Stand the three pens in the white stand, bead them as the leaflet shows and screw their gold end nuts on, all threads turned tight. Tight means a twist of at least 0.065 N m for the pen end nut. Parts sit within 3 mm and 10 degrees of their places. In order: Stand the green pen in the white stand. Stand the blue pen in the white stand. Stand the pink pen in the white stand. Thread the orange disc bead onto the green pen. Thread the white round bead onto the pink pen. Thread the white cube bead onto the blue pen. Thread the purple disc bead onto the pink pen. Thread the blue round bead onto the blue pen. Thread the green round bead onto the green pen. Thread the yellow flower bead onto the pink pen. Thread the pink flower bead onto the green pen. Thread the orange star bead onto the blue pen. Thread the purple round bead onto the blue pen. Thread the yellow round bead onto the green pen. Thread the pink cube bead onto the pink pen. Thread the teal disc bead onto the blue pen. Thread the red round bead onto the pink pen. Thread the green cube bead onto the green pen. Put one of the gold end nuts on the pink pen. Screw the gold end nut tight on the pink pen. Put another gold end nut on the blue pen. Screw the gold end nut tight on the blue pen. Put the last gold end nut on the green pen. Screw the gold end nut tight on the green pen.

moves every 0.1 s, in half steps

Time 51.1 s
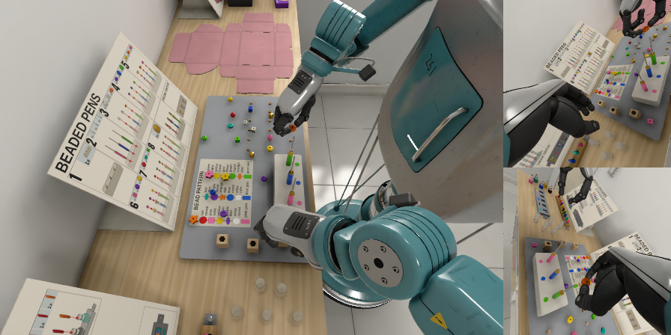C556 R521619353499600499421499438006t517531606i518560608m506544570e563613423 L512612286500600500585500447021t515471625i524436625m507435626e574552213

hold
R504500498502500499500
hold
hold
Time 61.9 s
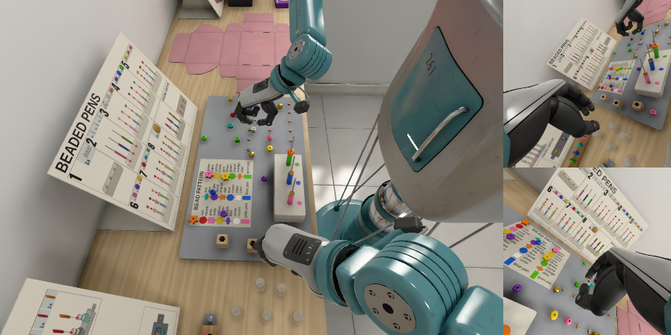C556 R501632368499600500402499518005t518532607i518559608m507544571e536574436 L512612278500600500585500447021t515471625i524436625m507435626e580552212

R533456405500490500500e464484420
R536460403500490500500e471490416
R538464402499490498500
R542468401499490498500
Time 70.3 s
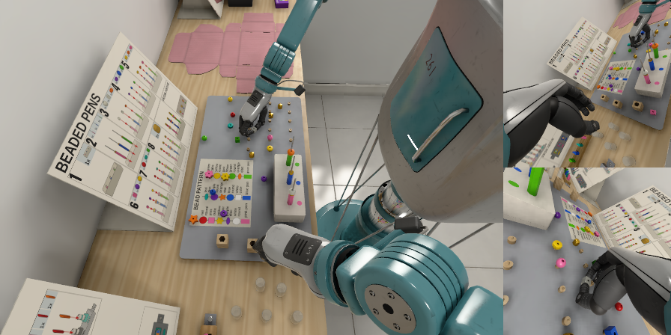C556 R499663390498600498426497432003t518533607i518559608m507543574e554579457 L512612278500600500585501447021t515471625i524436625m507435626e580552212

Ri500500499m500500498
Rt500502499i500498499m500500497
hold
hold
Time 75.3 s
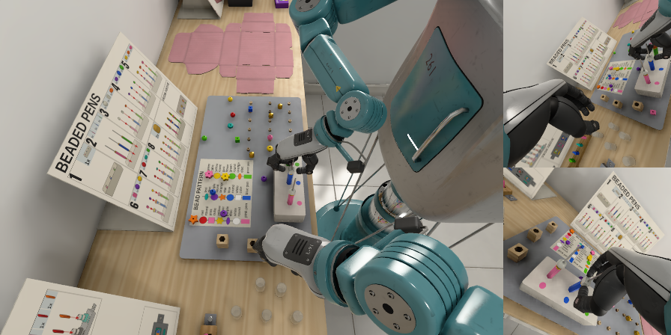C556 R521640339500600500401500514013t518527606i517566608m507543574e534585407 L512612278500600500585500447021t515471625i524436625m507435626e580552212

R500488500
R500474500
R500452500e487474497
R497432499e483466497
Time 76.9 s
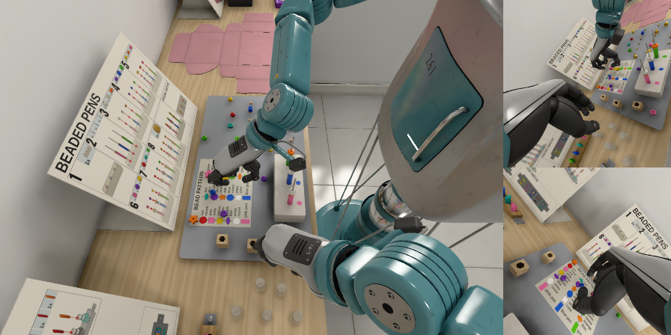C556 R489635328501600501402501482016t518525606i517568608m507543574e529573402 L512612278500600500585500447021t515471625i524436625m507435626e580552212

R459584471498474501500e522552464
R465574475499480503500e529558463
R478558484499488503500e527548469
R488538490e519532479
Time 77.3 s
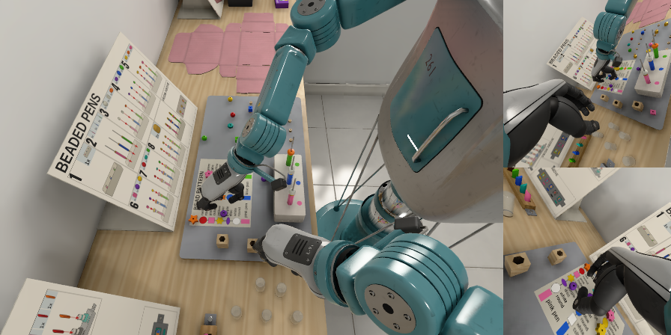C556 R481652323501600501406501465016t518525606i517568608m507543574e534583394 L512612278500600500585500447021t515471625i524436625m507435626e580552212

R496518496498498501500
R499508498
hold
hold
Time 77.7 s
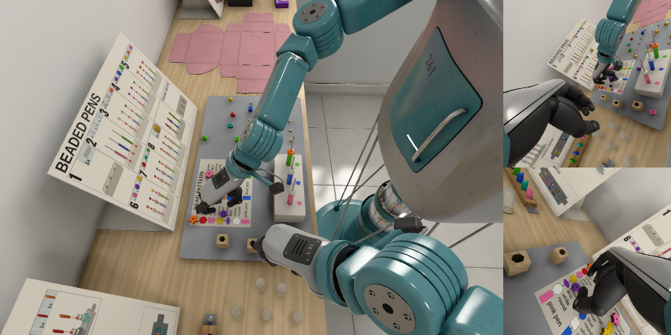C556 R480655322500600500407500464016t518525606i517568608m507543574e535585393 L512612278500600500585500447021t515471625i524436625m507435626e580552212

hold
hold
hold
R500502500
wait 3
R500508500
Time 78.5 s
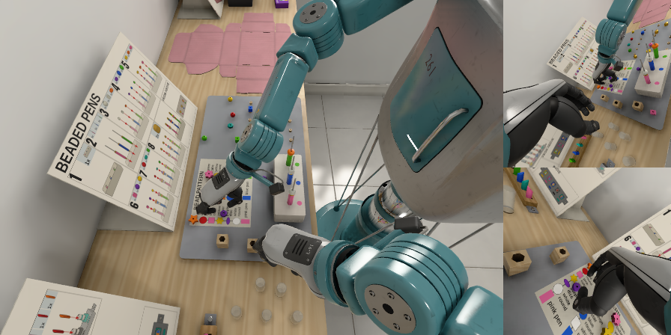C556 R480655322500600500407500464016t518525606i517568608m507543574e535585393 L512612278500600500585500447021t515471625i524436625m507435626e580552212

R502518499499500503500e512518496
R503530501500500504500e520530495
R503536501498500505500
R500532500
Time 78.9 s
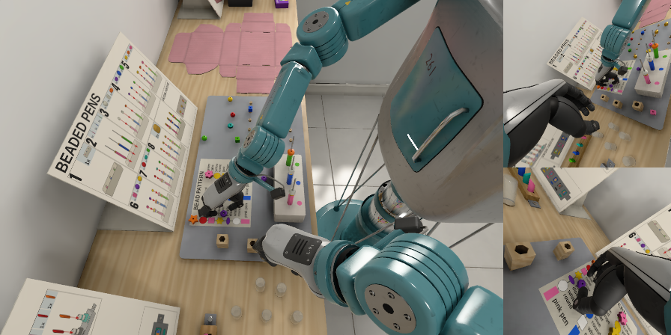C556 R480661322498600499407498464016t518525606i517568608m507543574e538590392 L512612278500600500585501447021t515471625i524436625m507435626e580552212

R500522500
hold
hold
hold
Rt500505500i500495500
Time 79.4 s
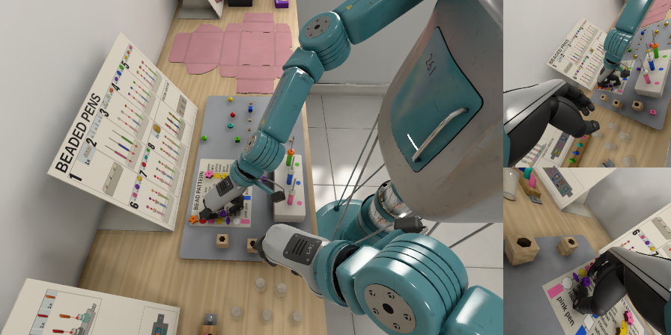C556 R480663322497600499407497464016t518525606i517568608m507543574e539591391 L512612278500600500585500447021t515471625i524436625m507435626e580552212

hold
Ri501495500
Ri501495500
Rt500501500i501495500
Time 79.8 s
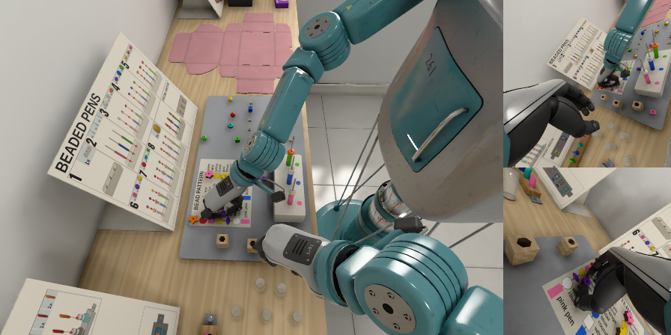C556 R480663322497600499407497464008t518530606i518563608m507543574e539591391 L512612278500600500585500447021t515471625i524436625m507435626e580552212

Rt500502500i500495500
R500502500t500499500i500499499
R500502500t500500499i500499499m500500499
Rm500500498
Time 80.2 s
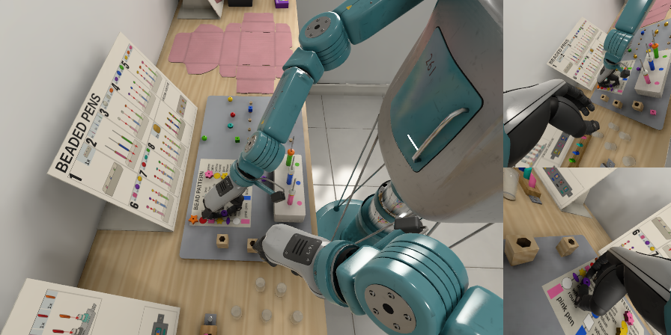C556 R480663322497600499407497464007t518530606i518560608m507543574e539591391 L512612278500600500585500447021t515471625i524436625m507435626e580552212

Rt500501500i500498500
Rm500500498
Rt500501500
hold
R500500500m500500499
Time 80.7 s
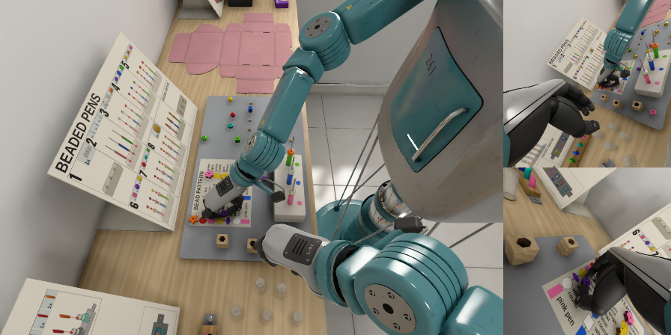C556 R480663322497600499407497464006t518531606i518560608m507544571e539591391 L512612278500600500585500447021t515471625i524436625m507435626e580552212

R500492500501500497500
R500480500503500496500
R504460498
R514442497501502497500
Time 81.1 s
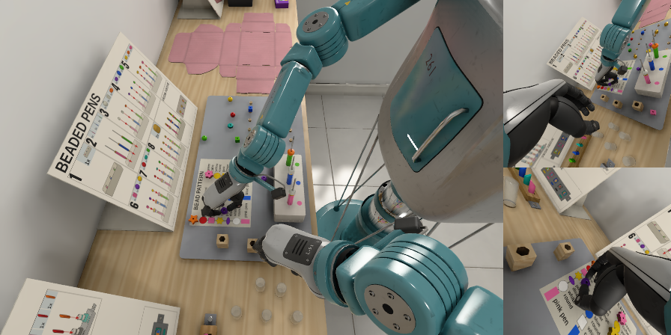C556 R481657322499600500407499464006t518531606i518560608m507544570e538589392 L512612278500600500585500447021t515471625i524436625m507435626e580552212

R529426499
R543416501e478472540
R553416503500502500500e480470539
R560418503500504500500
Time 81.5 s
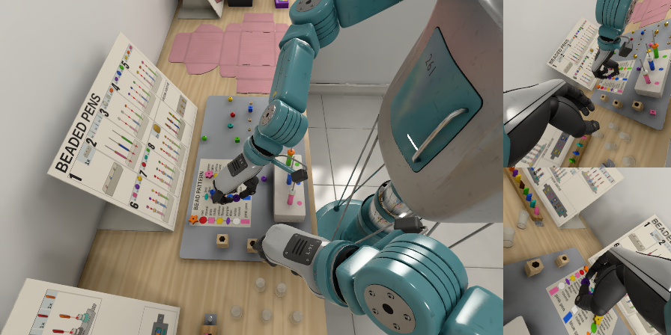C556 R489642322499600500406499466006t518531606i518559608m507544570e534584400 L512612278500600500585500447021t515471625i524436625m507435626e580552212

R565422505
R571426507502502499500
R577432506501502497500
R581440506501504497500e493482504
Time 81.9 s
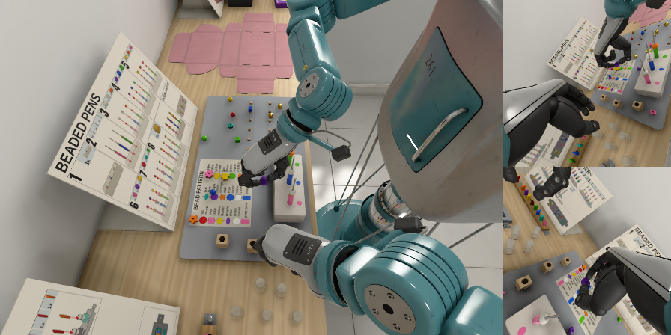C556 R506625323499600499405499468006t518531606i518559608m507544570e532581405 L512612278500600500585501447021t515471625i524436625m507435626e580552212

R579454505
R573468503502502499500
R555484502
R534494501
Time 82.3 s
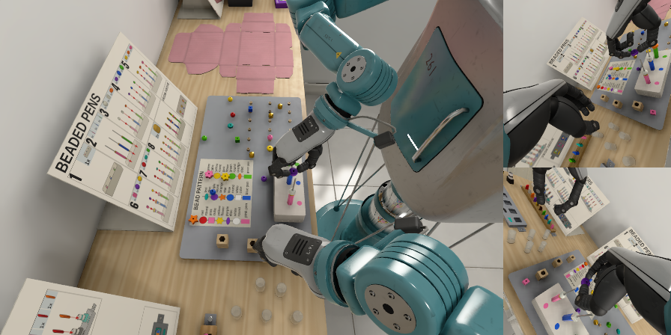C556 R519619324499600500405499469006t518531606i518559608m507544570e531579405 L512612278500600500585501447021t515471625i524436625m507435626e580552212

R518500500
hold
hold
hold
R498512501
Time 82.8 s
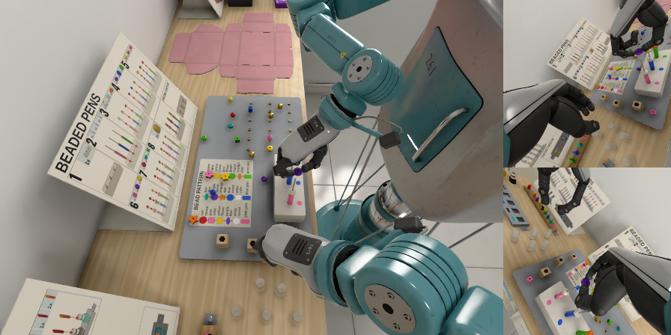C556 R521619324500600500405500469006t518531606i518559608m507544570e532580404 L512612278500600500585500447021t515471625i524436625m507435626e580552212

R496524500
R496528502
R498526501
R500526500
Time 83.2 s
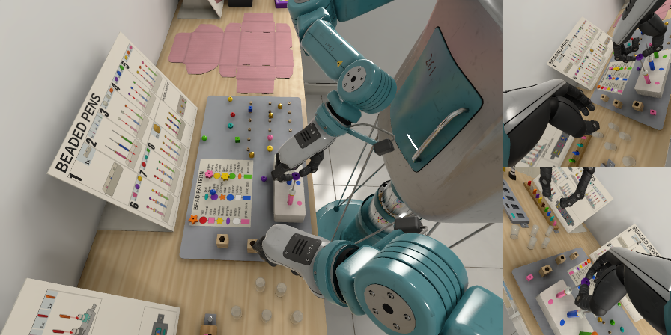C556 R520624324500600500405500469006t518531606i518559608m507544570e533582405 L512612278500600500585500447021t515471625i524436625m507435626e580552212

R500530500
R500540500e505512502
R502546499
R502542499
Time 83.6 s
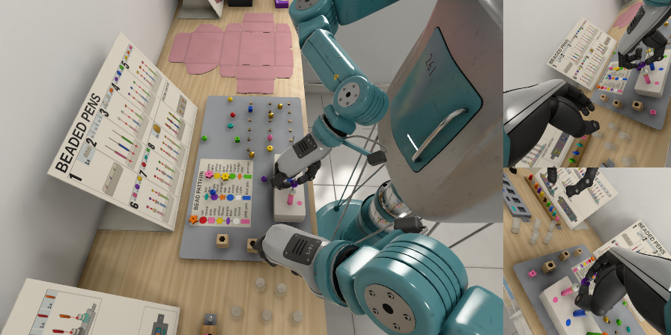C556 R520632324500600500405500469006t518531606i518559608m507544570e534585405 L512612278500600500585500447021t515471625i524436625m507435626e580552212

R500532500
R500518500i500499500
Rt500499500i500501500
Rt500498500i500502500
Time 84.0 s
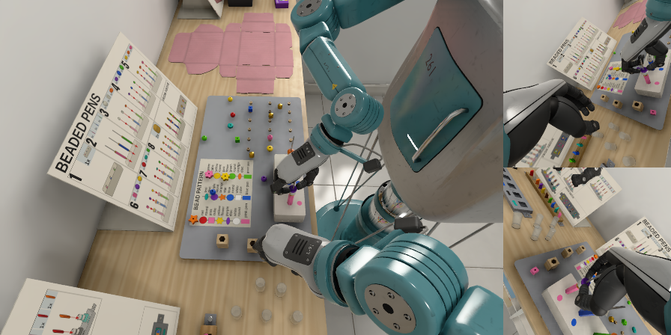C556 R520637324500600500405500469006t518531606i518560609m507544570e535588405 L512612278500600500585500447021t515471625i524436625m507435626e580552212

Rt500497500
Rt500497500i500503500
Rt499495500i499507499m500500502
Rt499497500m500500503
